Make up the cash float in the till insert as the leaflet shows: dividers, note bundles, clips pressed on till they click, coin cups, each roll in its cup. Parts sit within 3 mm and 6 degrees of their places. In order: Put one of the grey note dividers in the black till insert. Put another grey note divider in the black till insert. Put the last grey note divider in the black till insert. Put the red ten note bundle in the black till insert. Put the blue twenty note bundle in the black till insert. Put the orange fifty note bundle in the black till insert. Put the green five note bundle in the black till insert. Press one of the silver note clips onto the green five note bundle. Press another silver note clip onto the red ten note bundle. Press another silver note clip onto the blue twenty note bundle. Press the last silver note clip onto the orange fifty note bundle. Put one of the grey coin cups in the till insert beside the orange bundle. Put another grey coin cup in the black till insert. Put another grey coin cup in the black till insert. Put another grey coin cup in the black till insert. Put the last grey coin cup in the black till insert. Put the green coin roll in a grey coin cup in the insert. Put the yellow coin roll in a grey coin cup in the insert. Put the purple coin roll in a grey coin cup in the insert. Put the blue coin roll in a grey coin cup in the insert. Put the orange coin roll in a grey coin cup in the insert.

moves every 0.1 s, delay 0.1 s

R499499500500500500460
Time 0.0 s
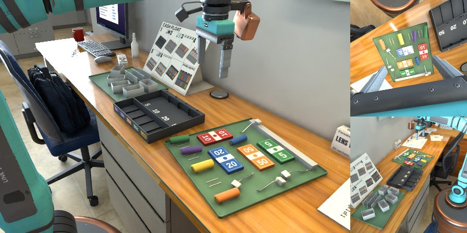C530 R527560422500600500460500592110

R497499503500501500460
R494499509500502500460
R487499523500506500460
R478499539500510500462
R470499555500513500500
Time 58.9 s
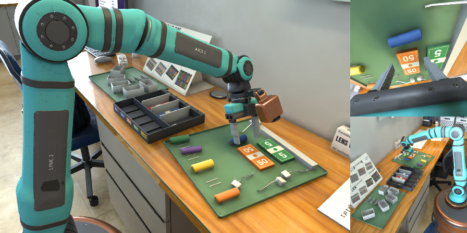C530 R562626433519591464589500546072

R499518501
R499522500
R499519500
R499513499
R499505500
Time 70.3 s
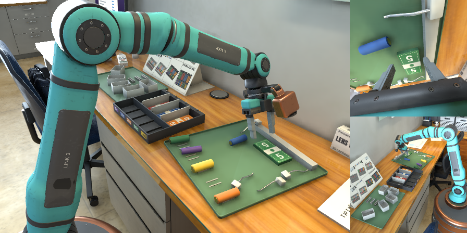C530 R577626440518591463590500543069

R499499498
hold
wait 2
R501504500501499500495
R502510500501498500500
R501518500
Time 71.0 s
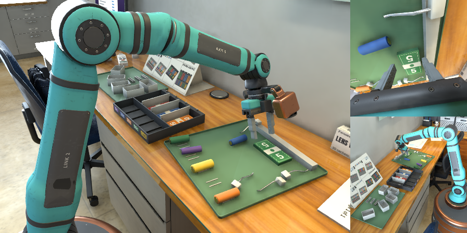C530 R577627440518591463590500544064

R500522500
R499518500500499500500
R500512500
R499505499
hold
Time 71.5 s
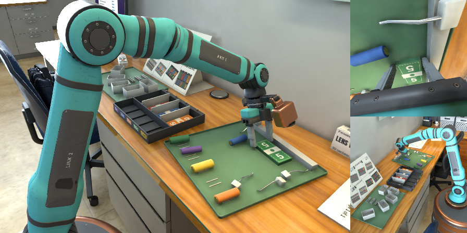C530 R578635440518591464589500545064

hold
hold
R500499500500500500460
R500499500500500500460
R500499499500500500460
R499499499500500500490
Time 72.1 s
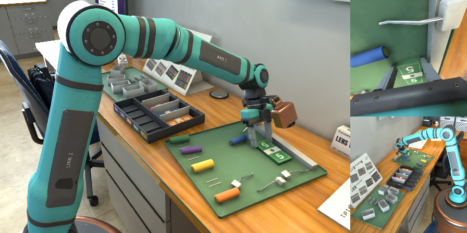C530 R578635440518591464589500545057

R499499499500500500490
R499499499500500500490
R499498500
R499491500
R499481500
R496466501500499500500
R491454505501496500500
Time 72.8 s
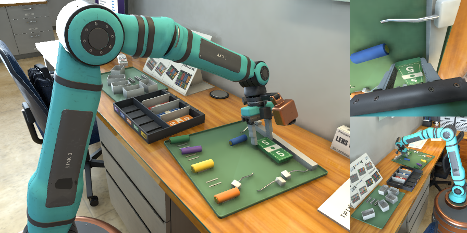C530 R578631440518591464589500545057

R478447515502490501500
R464449526504483502500
R450458536504477503500
R442469541505474504500
R437482544505472505500
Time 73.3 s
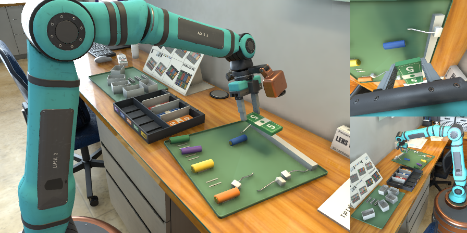C530 R564611450523593472577500564057

R435492545505471506500
R435498545505470507500
R435500545505471507500
R434500545504471507500
R434500545503471507500
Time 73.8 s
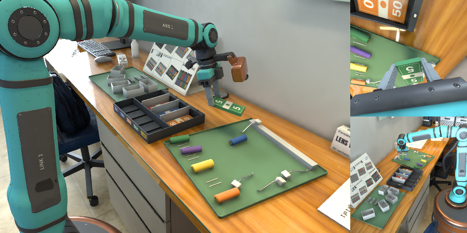C530 R535608470523597489541500591057

R433500544503471508500
R434500544502471508500
R433500543501471508500
R433500543500471508500
R433499543500471508500
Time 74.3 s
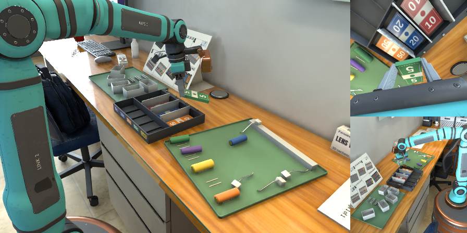C530 R506608490515599500497501600057

R434499543500471508500
R435499541499471508500
R438500539498472508500
R446501533498477506500
R457503526498482505500
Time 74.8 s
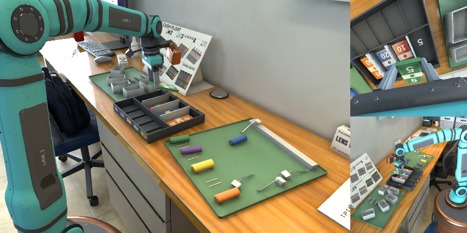C530 R477608508504600501454501589057

R473506516499489503500
R486508508500494502500
R495507502
hold
hold
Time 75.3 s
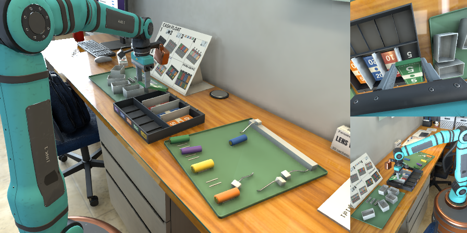C530 R468611514500600500442500581057

hold
R500503500
R500508500
R500517499
R500523499
R500526498
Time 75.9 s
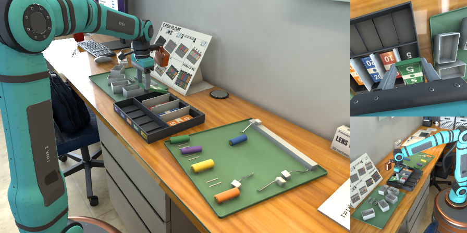C530 R468614514500600500442500581057

R500523499
R499516499
R499509499
R499503499
hold
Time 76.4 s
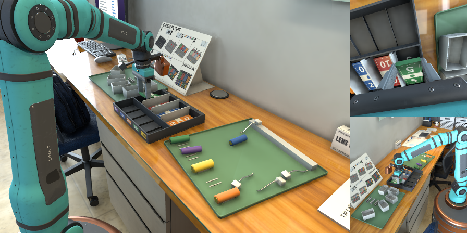C530 R468624514500600500442500581057

R500499499
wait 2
R500499499500500500514
R500499499500500500511
hold
R499499499
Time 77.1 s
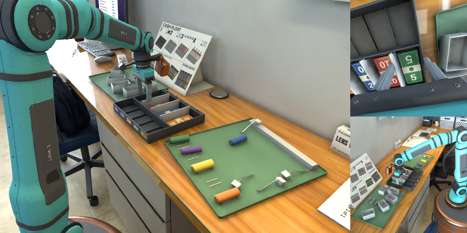C530 R468624514500600500442500581068

R500495499
R500487498
R509482495
R521482489501501499500
R539488482502503498500
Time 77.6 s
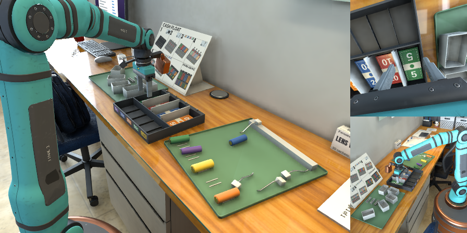C530 R469621513500600500442500581068

R555493475502504497500
R567496471503504496470
R572498468503504495500
R574498467503504494500
R574499467502505494500
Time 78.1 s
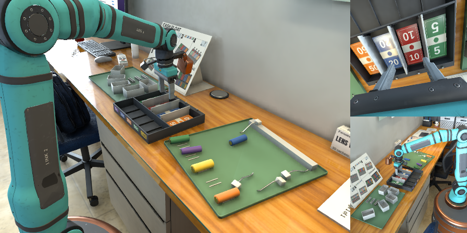C530 R496618503505600504447499585068

R574498467502505494500
R574499467502505495500
R574498467502504494500
R575499467502504494500
R575498467502504494500
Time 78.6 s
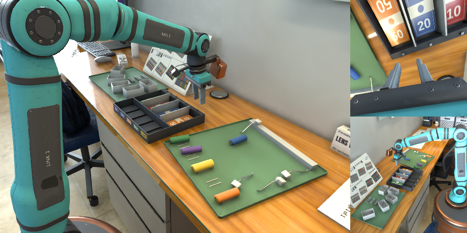C530 R529618489512599507453499588038

R574498467502505494500
R574498467502505494500
R574499467502505494500
R570501469502504495500
R564505472501504495500
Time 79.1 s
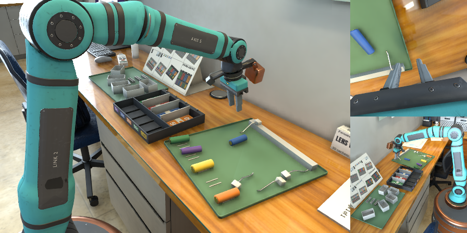C530 R563618475520597510460499591038

R550509478501503496500
R534512485501502496500
R518510491
R507506496
hold
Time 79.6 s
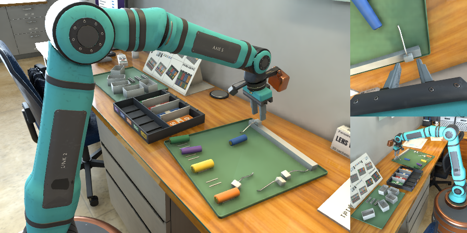C530 R581623467525596511463499593038

hold
hold
R498501501499497500500
R497505502499495500500
R497511502500495500500
R498514500
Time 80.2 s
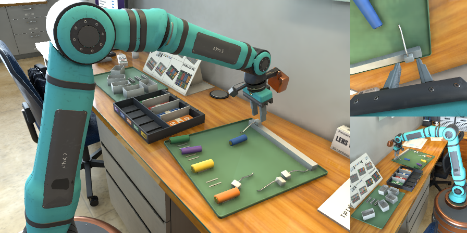C530 R580624467525596510460500592038

R499513499
R499509499
hold
hold
R500499499
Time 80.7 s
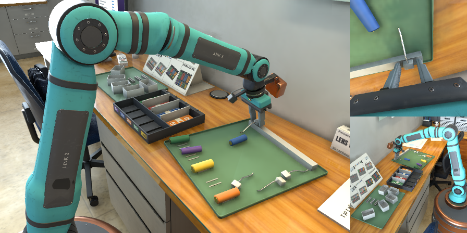C530 R580629468525596511458500591038

hold
hold
R499499500500499500462
hold
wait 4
R500494499
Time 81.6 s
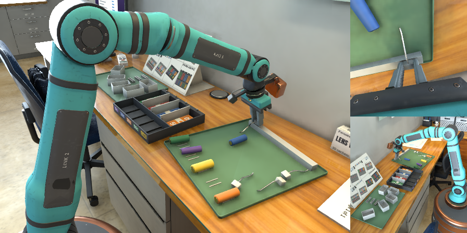C530 R580629468524596512457500590023

R500486499
R498473500
R494462503
R484460511
R469467522500499501500
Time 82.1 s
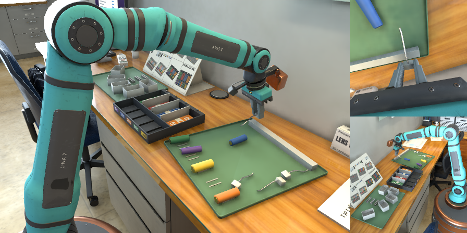C530 R579620468524596512457500590023

R454480533500497502500
R443490541501496503500
R438496545501496504500
R435499546501496504500
R435499546501496504500
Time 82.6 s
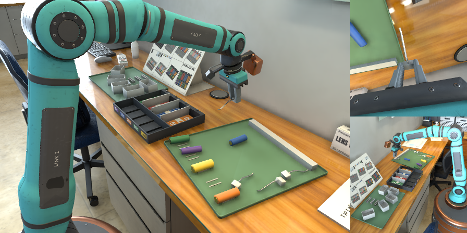C530 R557613484521597513453498588023

R434499546501496504500
R434499546501496505500
R435500547501496505500
R435499547501496504500
R435499547502496504500
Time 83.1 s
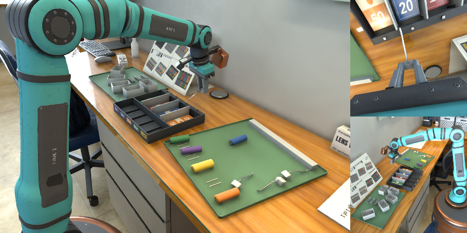C530 R528613505515598514448495585023

R435498546502496504500
R436499545501497504500
R441500542501497504500
R449502536501497504500
R463508526
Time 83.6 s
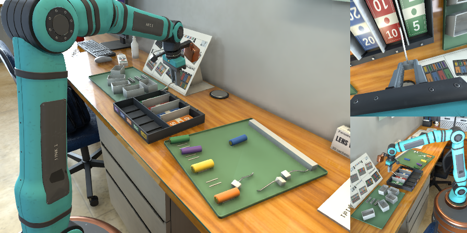C530 R500613525509598516444492583023

R477517516
R489522507500499501500
R496521502
R498514500
R499506499
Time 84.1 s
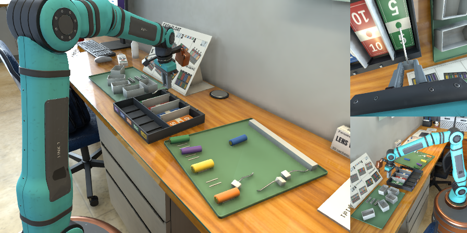C530 R492621531507598516443491581023

hold
hold
hold
R499500499501500500500
R499501498
R499502498502500500500
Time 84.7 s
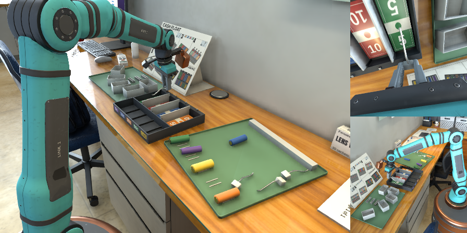C530 R492623531506598517443490581023

R499502498
hold
R498500499
R497499499
R497499499
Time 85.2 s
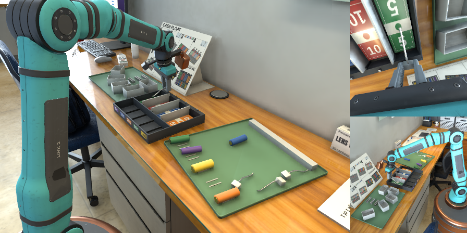C530 R491624531506598518443489581023

R498500499500500497500
R498501499500500494500
R498502499499500489500
R499502499499500487500
R499504499499500490500
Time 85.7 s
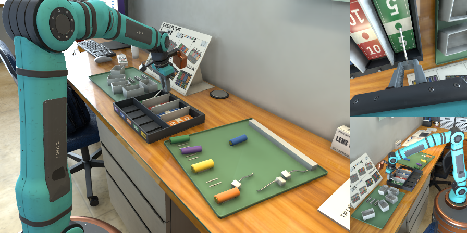C530 R491625531516597517442495581023

R499504499
R500503498
hold
hold
R499500499
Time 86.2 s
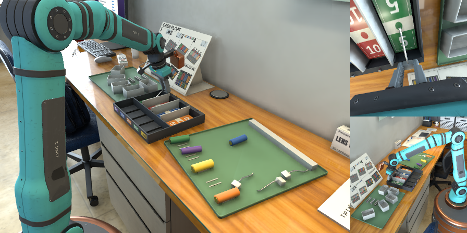C530 R491626531522596517442499581023

R499498499
hold
R500497499
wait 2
R499497499501500500515
R499497499501500500509
hold
R500499499
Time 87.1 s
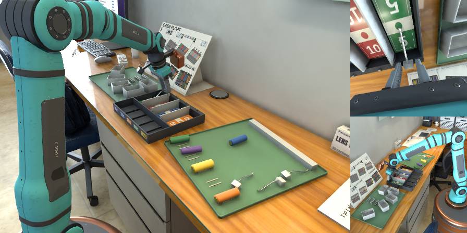C530 R491625531522596517442499581032

R500495499
R500487498
R503480493
R510478483499501501500
R520483467
R530490451498502502500
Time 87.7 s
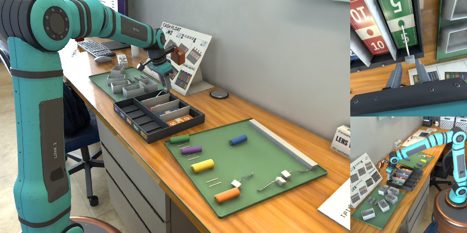C530 R492620529522596517442499581032

R536496439498503503503
R540498433498503503500
R541499432498503503500
R542499431497503503500
R542499431497503503500
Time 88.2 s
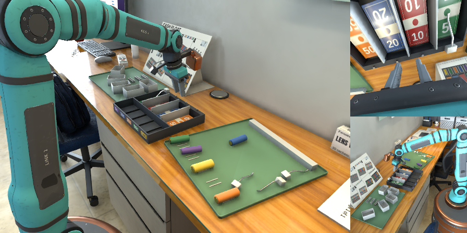C530 R509618504518597514445498584035

R543500430497503503500
R542499430497502503500
R542499430497502503500
R542499431497503503500
R543499431497503503500
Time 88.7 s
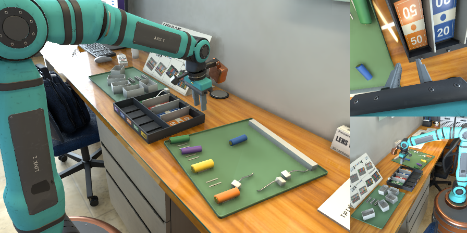C530 R528618473513599510448498586035

R543499431497503503500
R542499431497503503500
R542498431498503503500
R542499431497503503500
R543499430497502503500
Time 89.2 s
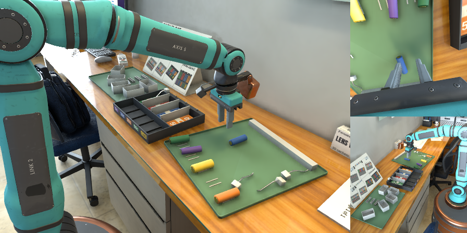C530 R547618443508599506453498588035

R543500431497502503500
R543499431497503503500
R542501432497503503500
R540506435497503503500
R536516441
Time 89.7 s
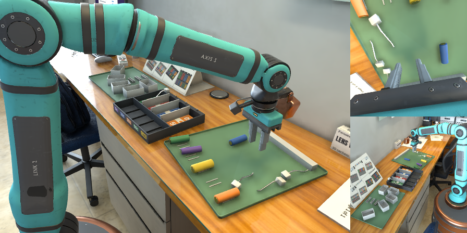C530 R567618413503600503456498590035

R528521453498502502500
R519521469
R510514483
R504507493
hold
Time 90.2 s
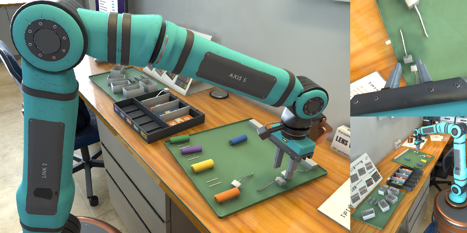C530 R578626394500600501459499591035

hold
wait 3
R499499501
R499498502
hold
hold
